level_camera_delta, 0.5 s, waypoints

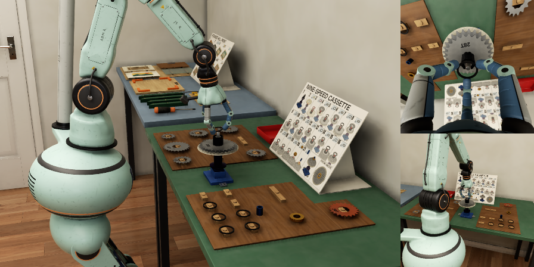R 47 536 1572, 14 99 2, 42 -8 90, 38, tips 0 -27 146, 23 14 147, -24 14 146. Base. Camera 718, 0 33 94, 100 1 0

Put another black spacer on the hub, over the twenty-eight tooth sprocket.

R501518502501500500485t500503499i495497499m505499499 B499500500
